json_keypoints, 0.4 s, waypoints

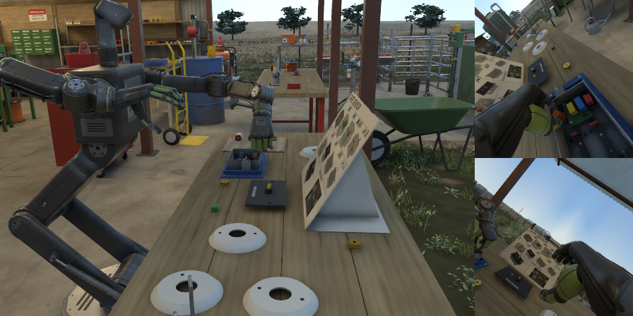R 330 -401 245, 67 19 -72, 69 18 70, 70, tips 15 5 125, 21 89 126, 4 89 125, -12 90 122, -27 91 108. L 526 -70 39, -3 -2 -100, -3 100 -2, 4, tips 16 -34 124, 16 -59 125, 7 -45 63, -10 -43 56, -22 -42 51. Base. Camera 636 -1460 460, -12 95 -29, 99 12 -3
{"right": {"points": [249.6, -423.5, 330.4, 299.5, -409.0, 213.3, 361.3, -392.5, 275.9], "thumb": [15.1, 4.6, 124.6], "index": [21.0, 89.1, 125.7], "middle": [4.0, 89.1, 125.4], "ring": [-12.4, 90.1, 121.7], "little": [-27.4, 91.3, 108.1]}, "left": {"points": [529.0, -68.3, 159.2, 525.3, -58.5, 39.1, 526.0, -82.1, 39.5], "thumb": [16.0, -33.6, 124.2], "index": [15.9, -59.3, 125.3], "middle": [6.7, -45.2, 63.0], "ring": [-9.8, -42.9, 55.9], "little": [-21.7, -41.6, 51.3]}, "base": [0.0, 0.0, 0.000]}

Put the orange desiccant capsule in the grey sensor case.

{"right": {"points": [249.7, -423.5, 330.5, 299.5, -409.0, 213.4, 361.2, -392.5, 275.8], "thumb": [15.2, 4.8, 124.1], "index": [21.0, 89.4, 125.6], "middle": [4.0, 88.9, 125.4], "ring": [-12.5, 89.9, 121.7], "little": [-27.5, 91.8, 108.2]}, "left": {"points": [529.1, -67.4, 154.9, 525.5, -59.5, 34.8, 526.1, -79.5, 35.2], "thumb": [18.4, -46.7, 120.2], "index": [17.8, -47.4, 121.2], "middle": [6.6, -45.2, 62.9], "ring": [-10.0, -43.1, 55.6], "little": [-21.0, -40.9, 51.3]}, "base": [-0.1, -0.2, 0.000]}
